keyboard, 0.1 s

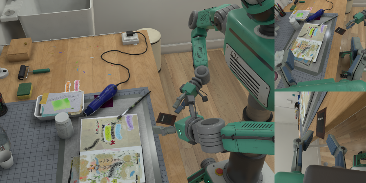R 127 1079 1133, -63 34 -70, 23 94 25, 34. L 72 758 741, -40 51 76, 88 -2 48, 116. Base. Camera 1851, -3 65 76, 100 5 0

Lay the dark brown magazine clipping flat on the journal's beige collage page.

R> a3 f4 s6 k2 j2
